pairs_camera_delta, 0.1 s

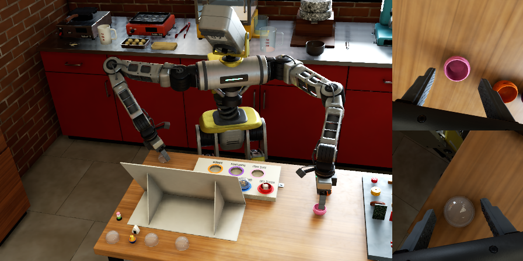R -147 104 1978, 38 65 66, 50 45 -74, 71. L 458 251 1616, 7 83 55, 16 -56 82, 68. Base. Camera 2034, -7 -83 -55

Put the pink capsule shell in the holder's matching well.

R: position x=+1 y=+10 z=+6 rotation rx=-0.1 ry=+0.0 rz=+0.1 grip=-3 | L: position x=+0 y=+0 z=+0 | base forward=+0 left=+0 turn_left=+0.0
